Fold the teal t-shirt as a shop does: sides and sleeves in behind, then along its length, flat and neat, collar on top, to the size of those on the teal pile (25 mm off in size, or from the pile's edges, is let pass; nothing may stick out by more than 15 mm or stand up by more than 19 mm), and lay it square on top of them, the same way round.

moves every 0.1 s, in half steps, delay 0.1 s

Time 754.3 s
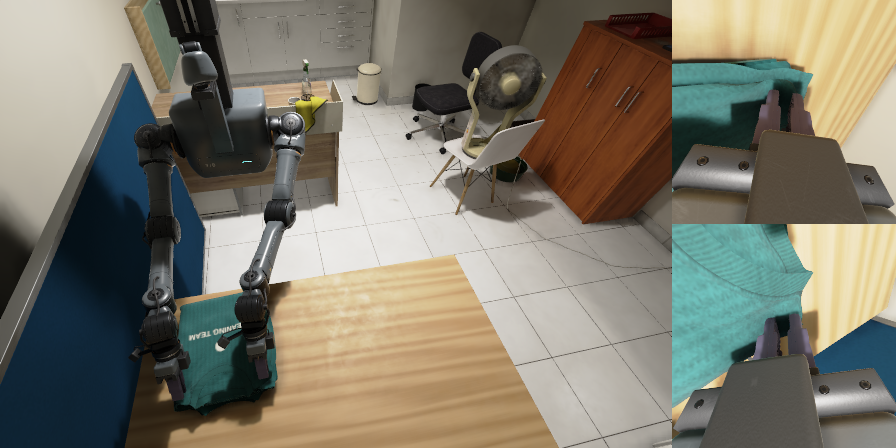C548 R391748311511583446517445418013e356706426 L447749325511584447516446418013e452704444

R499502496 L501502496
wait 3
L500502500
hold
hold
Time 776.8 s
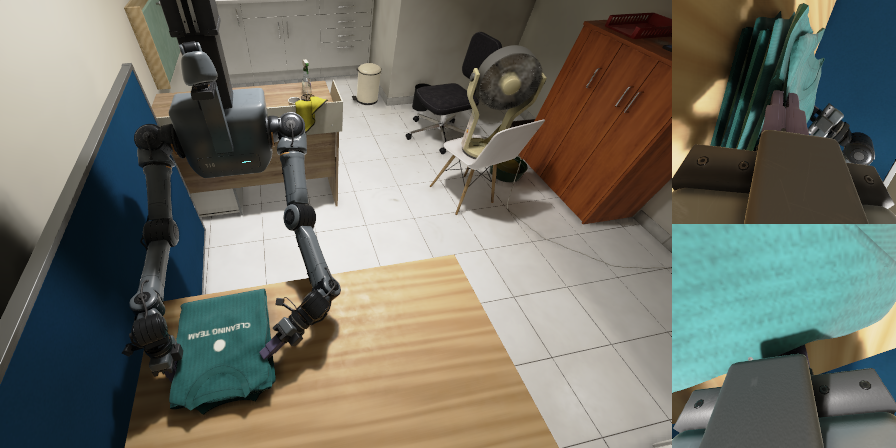C548 R379760327506596473522472407006e351712429 L445749338428541443468409475004e468713449

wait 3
L502498500
L506496501
L508496500
L508496500
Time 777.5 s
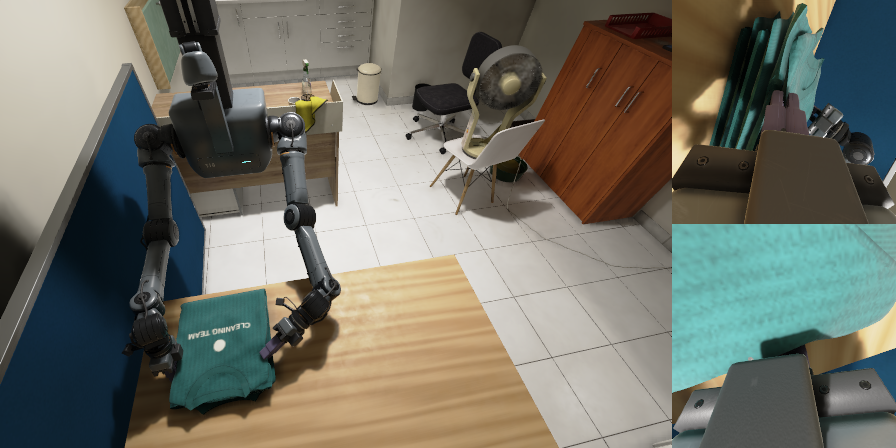C548 R379760327506596473522472407006e351712429 L445748338428541443468409475004e468713449

L508496500
L508496500
L508498498
L507500496
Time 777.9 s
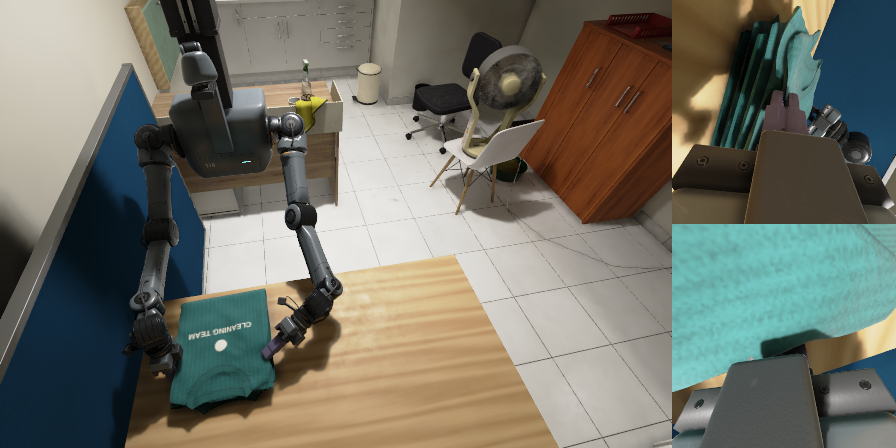C548 R379760327506596473522472407006e351712429 L447747338428541443468409475004e469713449

L507500494
L507498494
L507498493
L509500492
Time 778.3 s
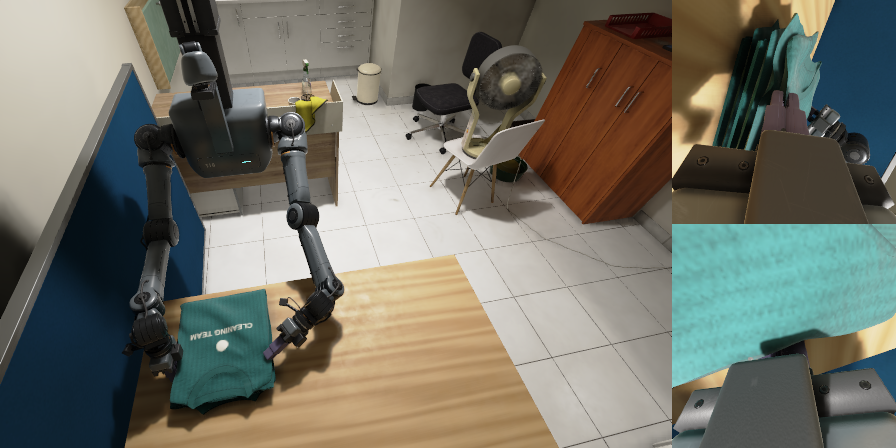C548 R379760327506596473522472407006e351712429 L448747337428541443468409475004e471711448

L509500492
L505498493
L501500496
hold
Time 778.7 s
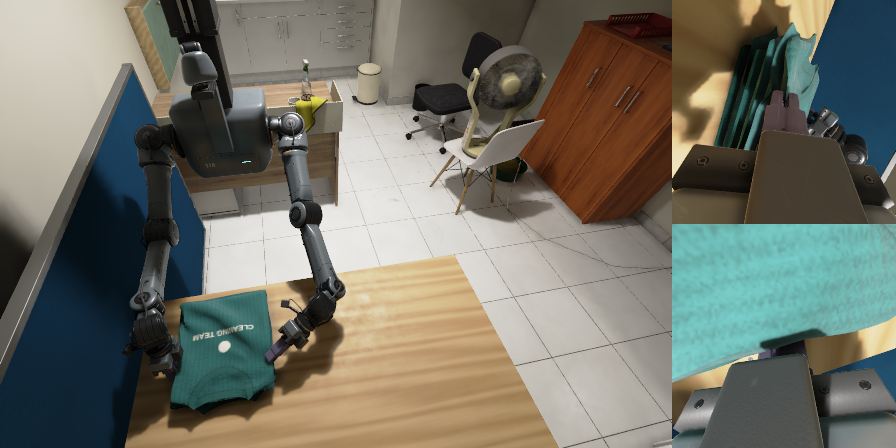C548 R379760327506596473522472407006e351712429 L449747335428541443468409475004e474708447

L502500500
hold
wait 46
R498500500
R496500499
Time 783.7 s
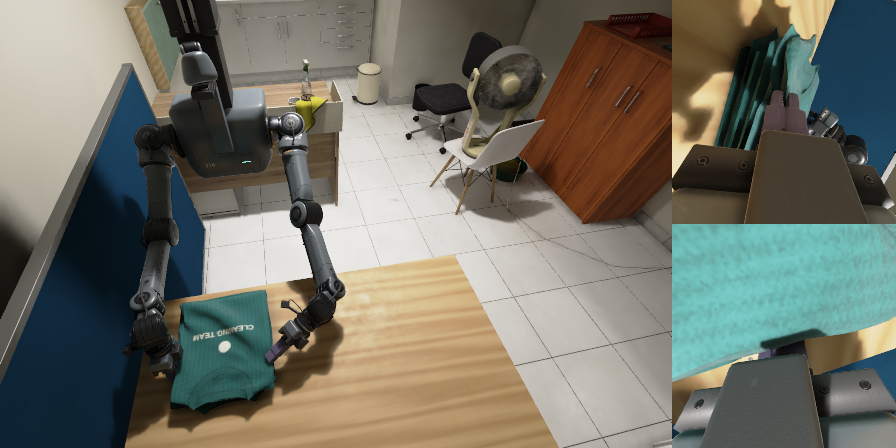C548 R379760327506596473522472407006e351712429 L449747335428541443468409475004e474707447

R491500496
R487500495
R485498495
R485496497
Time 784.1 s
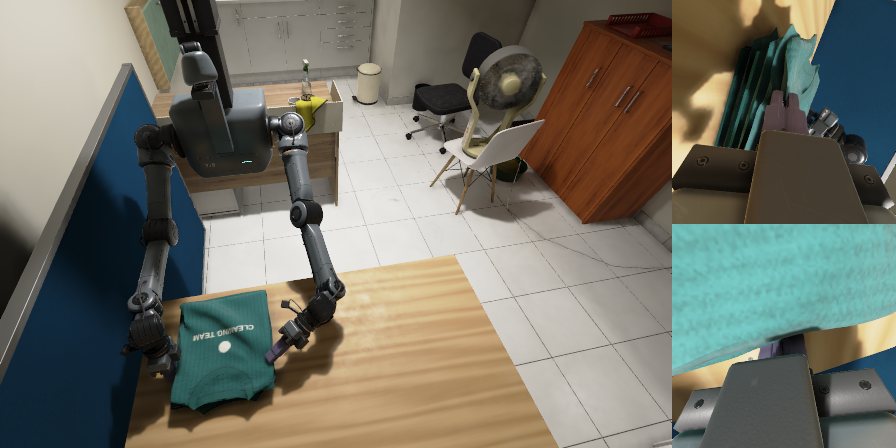C548 R377760326506596473522472407006e351711428 L449747335428541443468409475004e474707447

R489494498
R492490500498500500500
R492478502
R493468504496500499500
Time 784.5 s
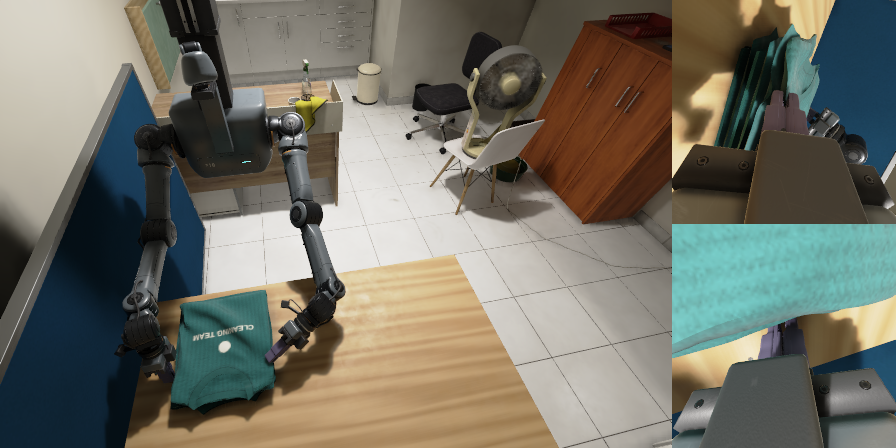C548 R375759326506596472522472407006e349712428 L449747335428541443468409475004e474707447

R495460503
R497458505498500498500
R501458506498500498500
R504460509496500501500
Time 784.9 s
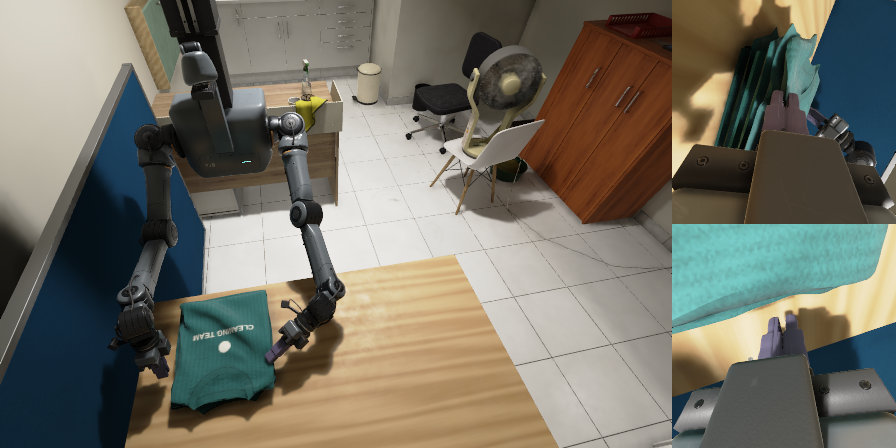C548 R373750327507595470522469407006e349714429 L449747335428541443468409475004e474707447

R507460513
R509460514498500498500
R509464514498500498500
R509470513
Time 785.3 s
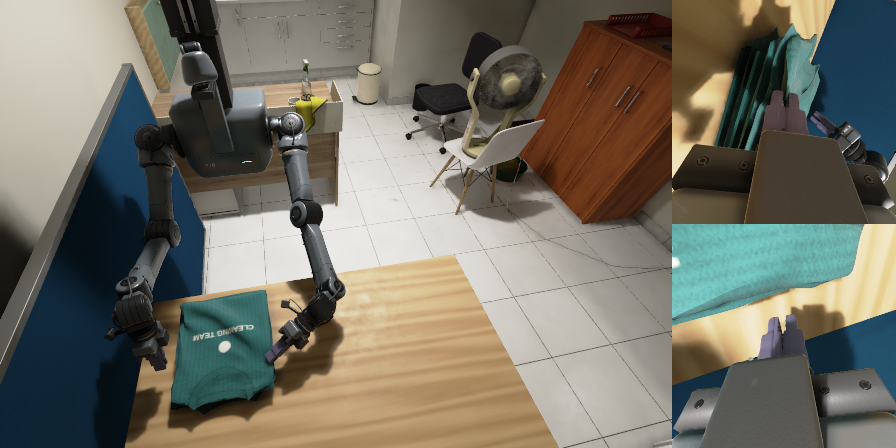C548 R375741330508594468522467408006e351715431 L449747335428541443468409475004e474707447

R508480511
R506486507
hold
R500498500498500500500
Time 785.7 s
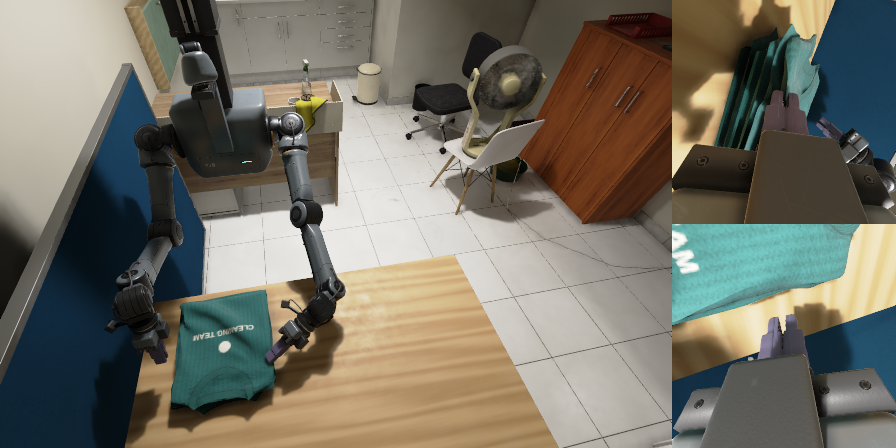C548 R376736332508594467522466408006e352716432 L449747335428541443468409475004e474707447

hold
hold
hold
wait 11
R501498506
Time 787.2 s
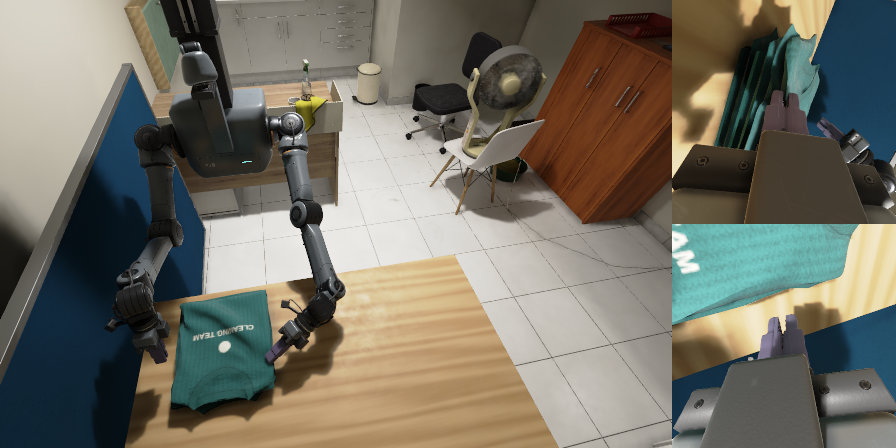C548 R376736332507594466522466409006e352716432 L449747335428541443468409475004e474707447

R504496511500500498500
R506496517498500498500
R507494525496500499500
R509494535496500499500
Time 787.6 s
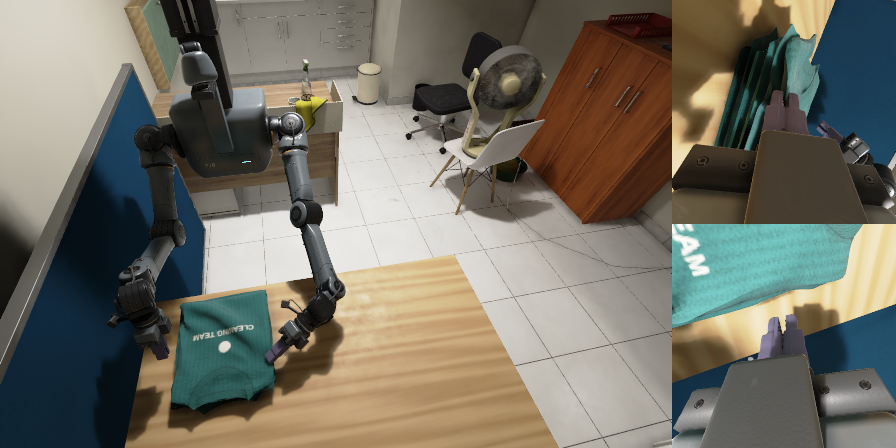C548 R377735335508593465522464409006e353719434 L449747335428541443468409475004e474707447

R511492543494500499500
R514492548491500498500
R512494551491500498500e500542541
R510496551494500499500e496538540
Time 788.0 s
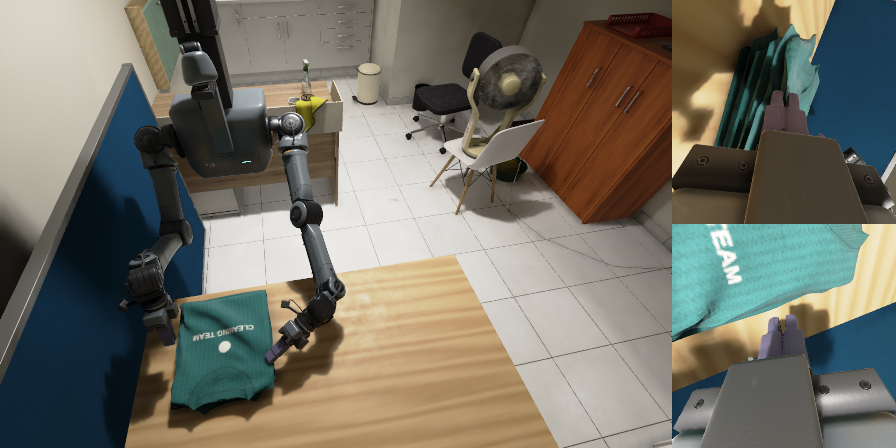C548 R380733345509591460521459411006e354727441 L449747335428541443468409475004e474707447

R510496549493500497500
R510498547493500497500
R510502547494500499500
R506504550494500499500
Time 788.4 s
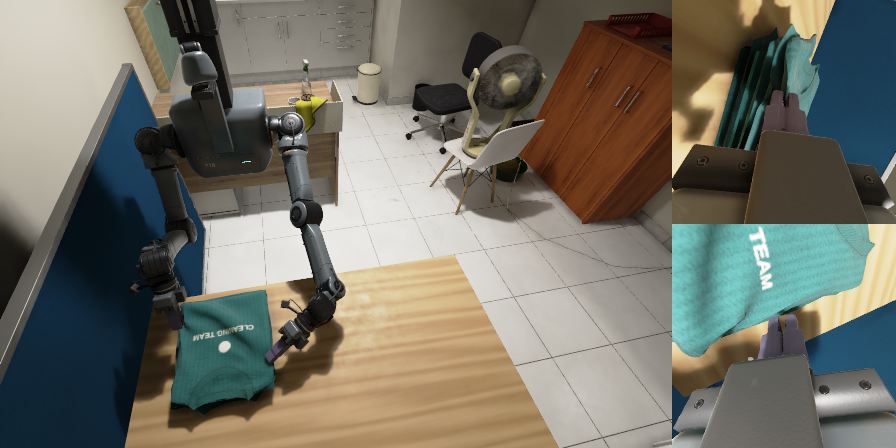C548 R382733356510588455520453414006e354735450 L449747335428541443468409475004e474707447

R504504550493498497500
R504508550493500497500
R506510550493500497500
R504512542494500499500
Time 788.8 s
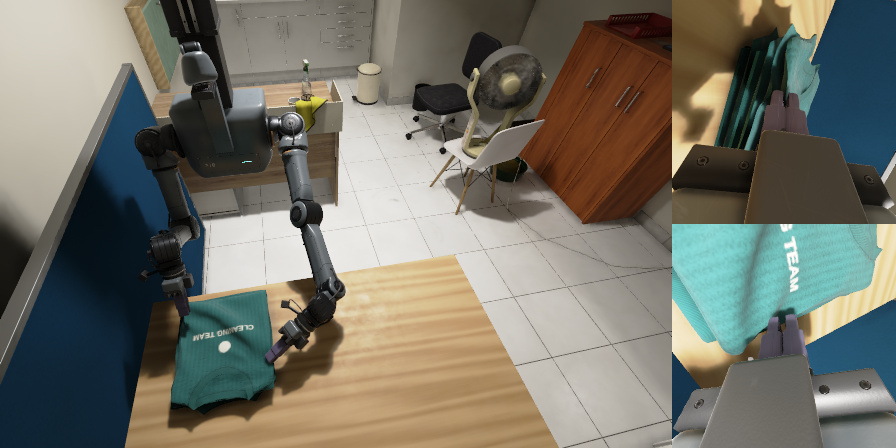C548 R383734367512586450520448417006e352741460 L449747335428541443468409475004e474707447

R502514532494500499500
R504514520494500499500
R504518509496500499500
R502524502
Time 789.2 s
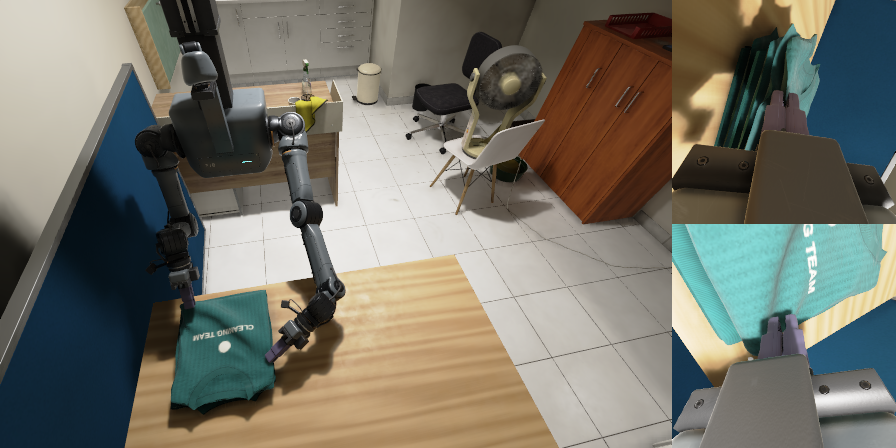C548 R384737373512583445519444419006e347746467 L449747335428541443468409475004e474707447

R502528500
R502530498
R500532498498500498500
R502526500
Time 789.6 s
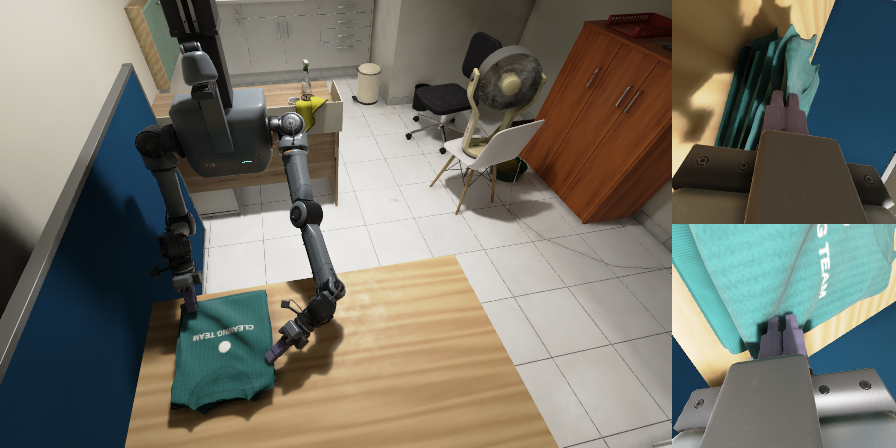C548 R384743373512583445519444420006e344747470 L449747335428541443468409475004e474707447

R502520498
R503512493
R504506489
R504502481
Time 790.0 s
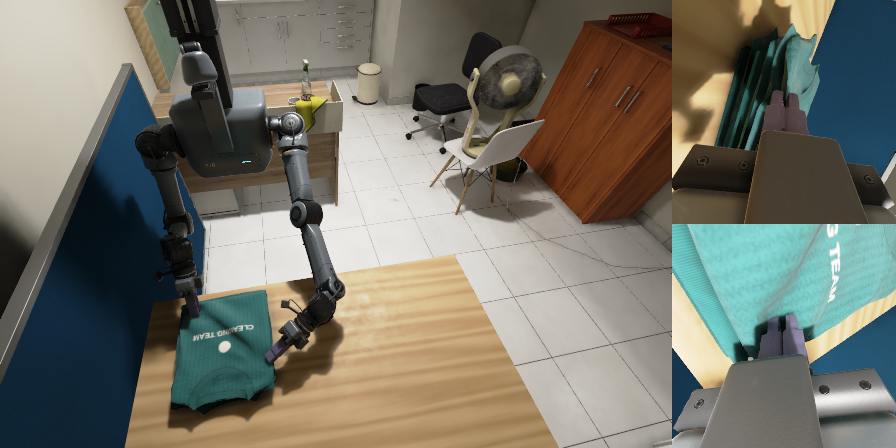C548 R385747372513582444519443420006e341748471 L449747335428541443468409475004e474707447

R507502474
R508502470
R508502468
R508500468
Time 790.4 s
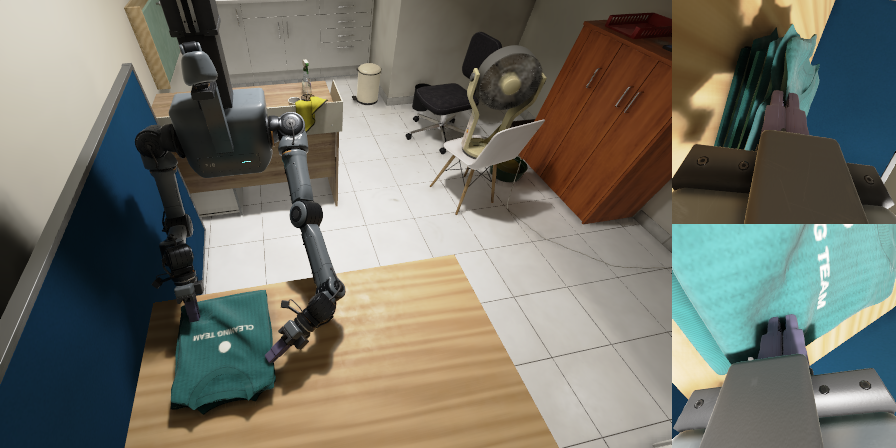C548 R386748366513582444519443420006e342746467 L449747335428541443468409475004e474707447

R507500472
R507500474
R507500474
R507500474
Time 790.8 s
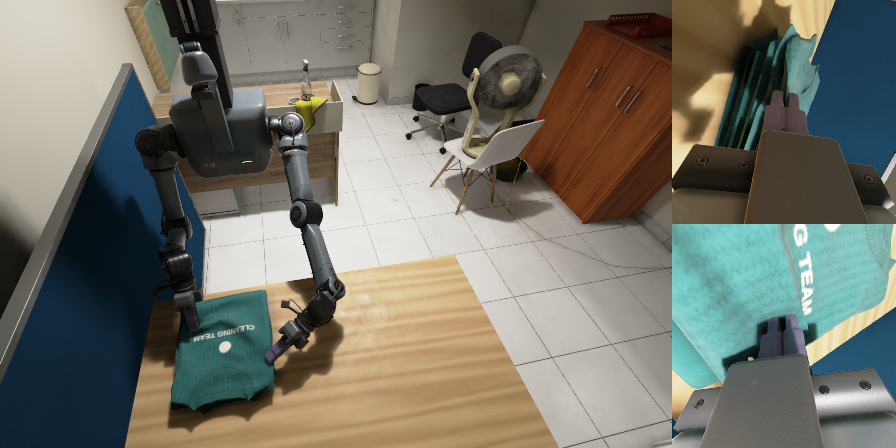C548 R387748360513582444519443420006e343744462 L449747335428541443468409475004e474707447

R505500474
R505500474
R505500474
R507500474
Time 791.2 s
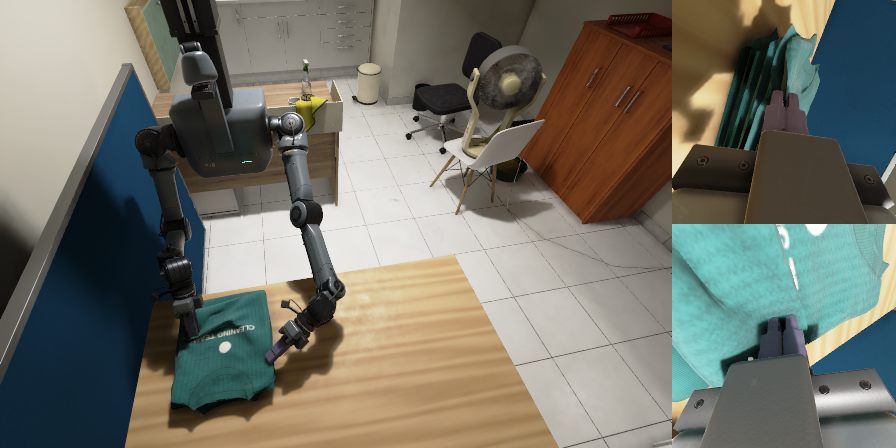C548 R389748354513582444519443420006e344742458 L449747335428541443468409475004e474707447

R505502474
R505500476
R504500479
R505500483
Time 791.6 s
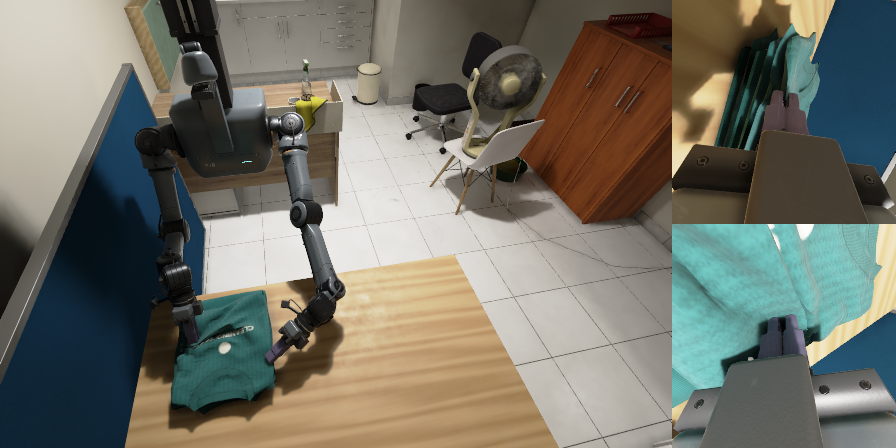C548 R390748349513582444519443420006e345739454 L449747335428541443468409475004e474707447

R503502487
R502500491
R501500494
R501500496
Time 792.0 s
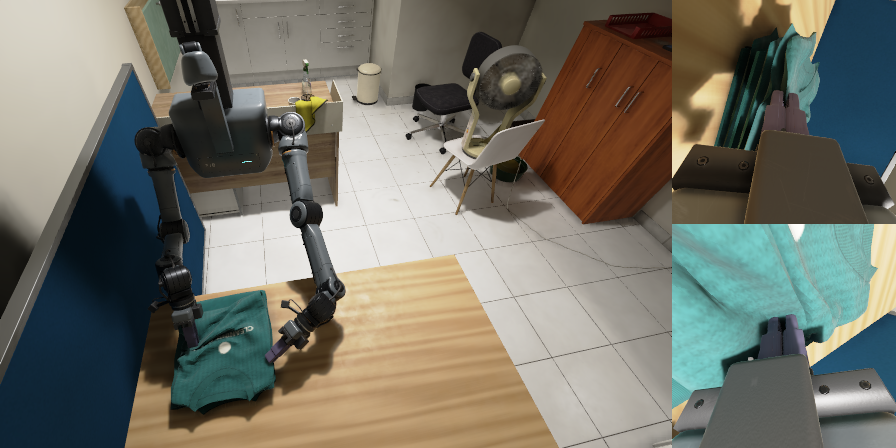C548 R390748347513582444519443420006e346737452 L449747335428541443468409475004e474707447

hold
hold
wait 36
R500500502
R499500504
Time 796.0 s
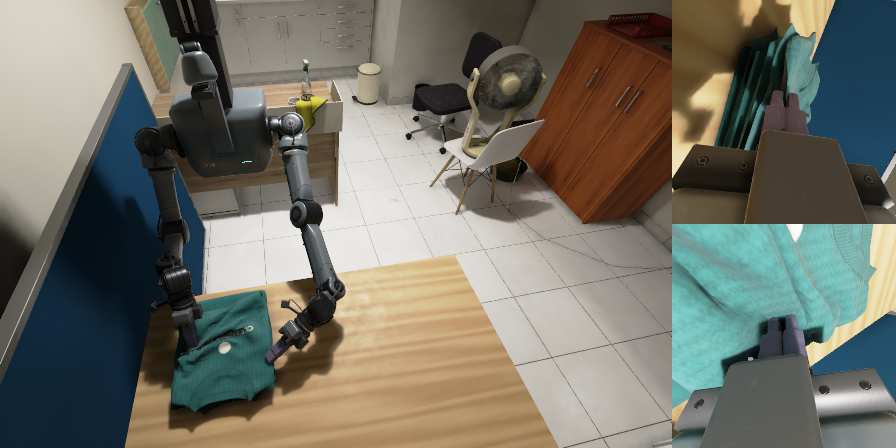C548 R391748347513582444519443420006e346737451 L449747335428541443468409475004e474707447

R498502509
R496502511
R497502515
R495500517
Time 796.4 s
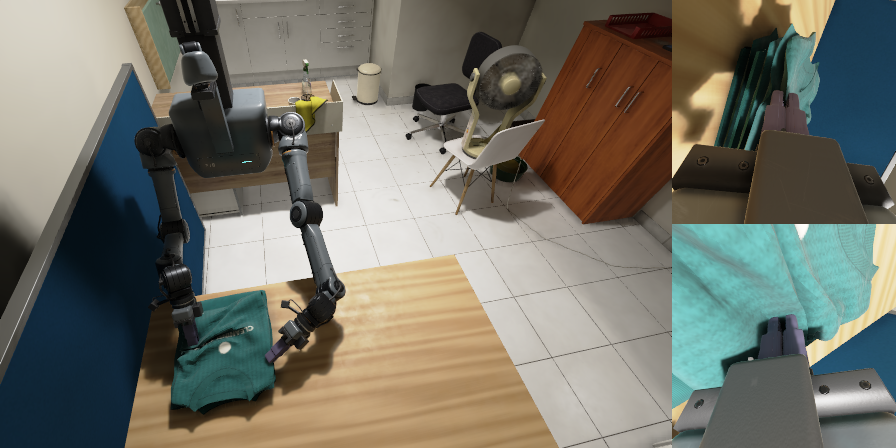C548 R390748349513582444519443420006e345738453 L449747335428541443468409475004e474707447

R495500517
R495500517
R497500517
R497500517
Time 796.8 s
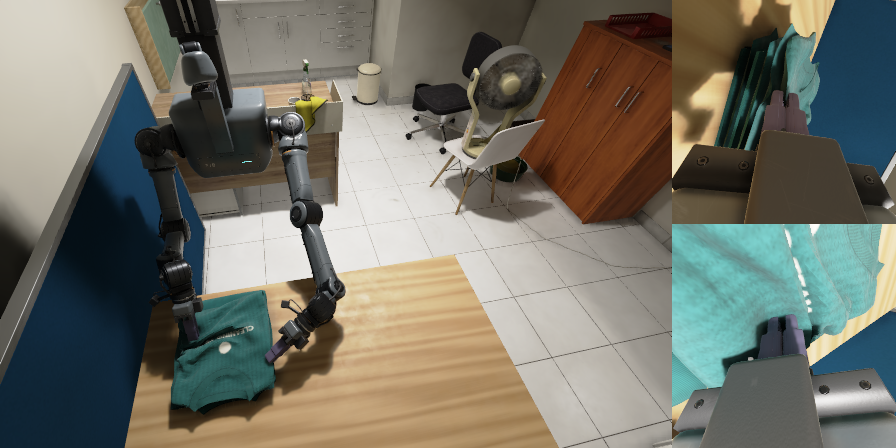C548 R389748353513582444519443420006e345740456 L449747335428541443468409475004e474707447

R495500517
R495500517
R495502517
R495500517
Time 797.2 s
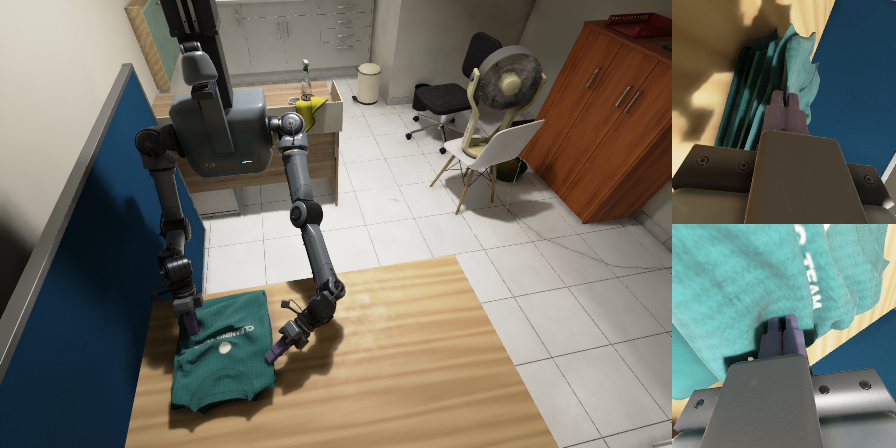C548 R388748356513582444519443420006e344742459 L449747335428541443468409475004e474707447

R497500515
R497500513
R498500511
R499500506
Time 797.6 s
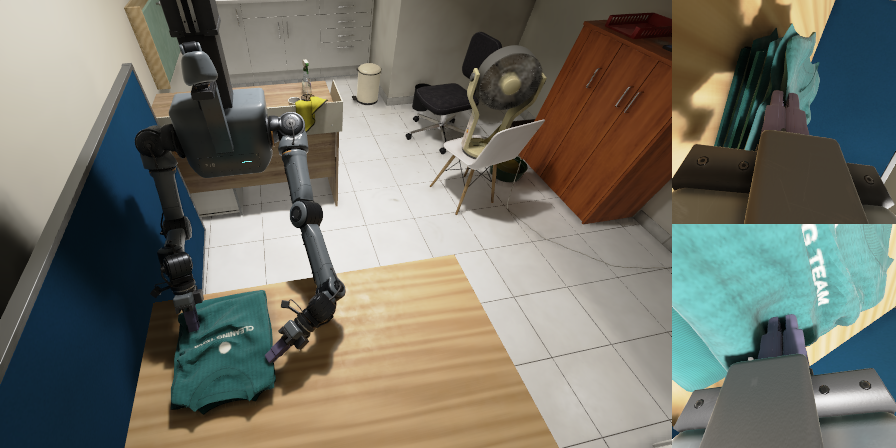C548 R387748360513582444519443420006e343744461 L449747335428541443468409475004e474707447

hold
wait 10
R498500502
R499500504
R498502509
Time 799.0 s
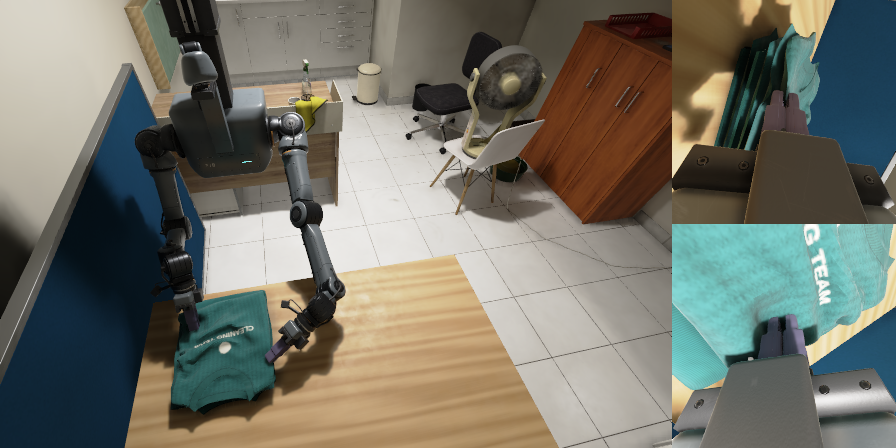C548 R387748360513582444519443420006e343744462 L449747335428541443468409475004e474707447

R496502511
R497500513
R497498513
R497500513
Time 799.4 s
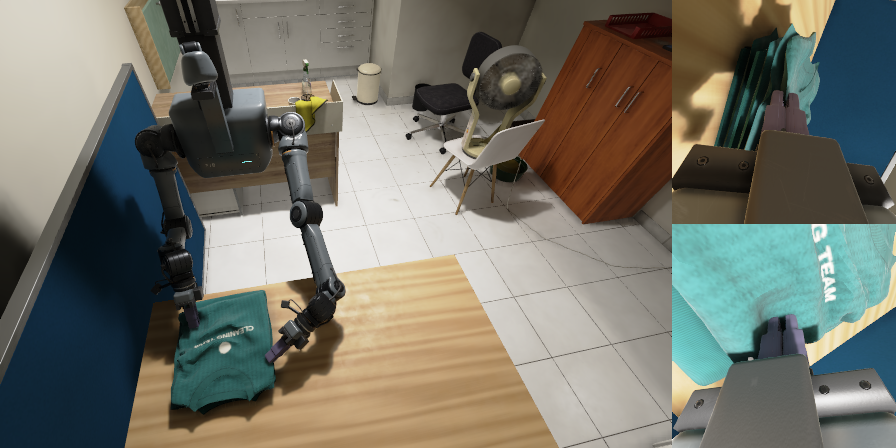C548 R387748363513582444519443420006e343745464 L449747335428541443468409475004e474707447

R497500515
R497500515
R497500513
R497500513
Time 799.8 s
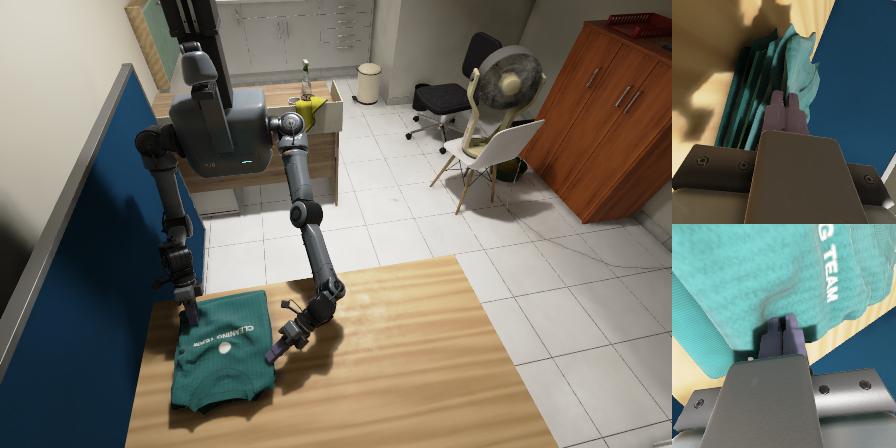C548 R386748366513582444519443420006e342746466 L449747335428541443468409475004e474707447

R497500513
R497500513
R497500513
R498500509
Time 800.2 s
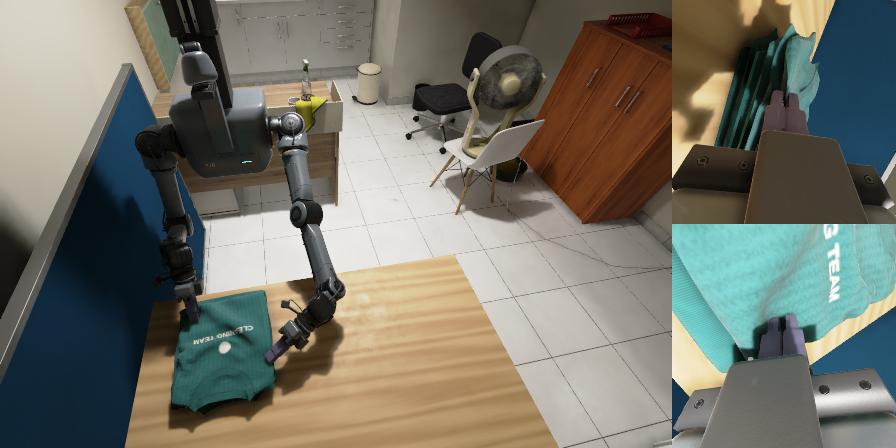C548 R385748369513582444519443420006e342747469 L449747335428541443468409475004e474707447

R499500504
R498500502
hold
hold
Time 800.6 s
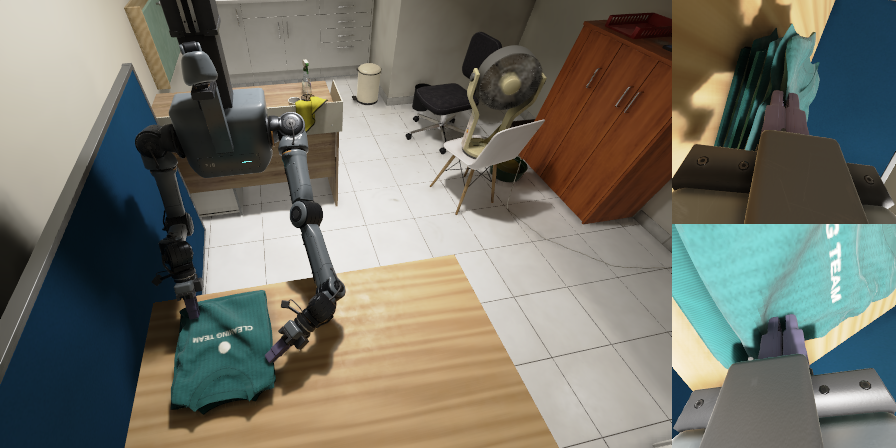C548 R385748370513582444519443420006e341747470 L449747335428541443468409475004e474707447

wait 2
R500496500
R500490500
R500484500
R502478500
